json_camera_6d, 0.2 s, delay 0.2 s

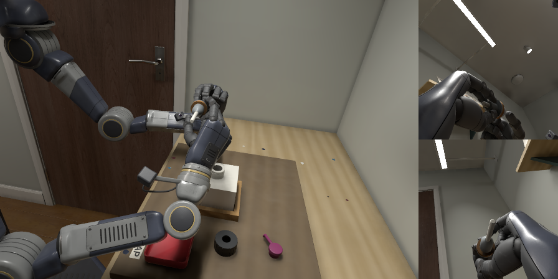R -23 -64 584, -22 -66 72, 71 -62 -35, 29, tips 15 17 124, 15 77 125, 6 43 74, -10 40 66, -21 39 60. L -20 -77 610, -13 36 -92, -10 92 37, 8, tips 14 -34 124, 25 -57 126, 6 -57 125, -10 -43 56, -22 -42 51. Base. Camera 514, 8 -87 -49
{"right": {"position": [-0.023, -0.064, 0.584], "rotation": [-0.672, -0.433, -0.600, 0.707, -0.617, -0.347], "gripper": 0.029, "thumb": [0.015, 0.017, 0.124], "index": [0.015, 0.077, 0.125], "middle": [0.006, 0.043, 0.074], "ring": [-0.010, 0.040, 0.066], "little": [-0.021, 0.039, 0.060]}, "left": {"position": [-0.020, -0.077, 0.610], "rotation": [-0.987, -0.136, 0.084, -0.096, 0.923, 0.372], "gripper": 0.008, "thumb": [0.014, -0.034, 0.124], "index": [0.025, -0.057, 0.126], "middle": [0.006, -0.057, 0.125], "ring": [-0.010, -0.043, 0.056], "little": [-0.022, -0.042, 0.051]}, "base": [0.000, 0.000, 0.000]}

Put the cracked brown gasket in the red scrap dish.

{"right": {"position": [-0.023, -0.064, 0.586], "rotation": [-0.672, -0.433, -0.600, 0.707, -0.616, -0.347], "gripper": 0.003, "thumb": [0.015, 0.027, 0.124], "index": [0.015, 0.067, 0.125], "middle": [0.006, 0.044, 0.074], "ring": [-0.010, 0.040, 0.067], "little": [-0.021, 0.039, 0.059]}, "left": {"position": [-0.020, -0.077, 0.610], "rotation": [-0.987, -0.136, 0.084, -0.096, 0.923, 0.372], "gripper": 0.000, "thumb": [0.019, -0.059, 0.114], "index": [0.021, -0.043, 0.120], "middle": [0.005, -0.045, 0.119], "ring": [-0.011, -0.043, 0.056], "little": [-0.022, -0.042, 0.051]}, "base": [0.000, 0.000, 0.000]}
